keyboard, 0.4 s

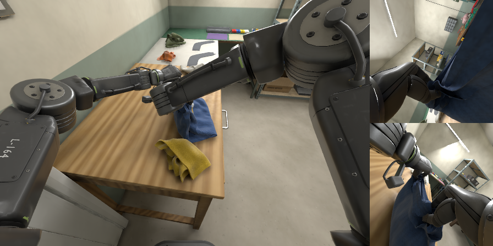R -12 345 444, 8 93 36, 34 -36 87, 6, tips 12 23 105, 14 42 105, 2 40 107, -11 38 102, -23 39 92. L -29 345 618, 32 70 64, -76 59 -26, 3, tips 16 -24 105, 15 -40 105, 5 -39 106, -11 -38 102, -23 -40 92. Base. Head 0 46. Camera 651, 0 72 70, 100 0 0

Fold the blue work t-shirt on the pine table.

R> a40 f41 s3 k3 j1 x6 L> a40 f42 s3 k1 e2 j4 x3
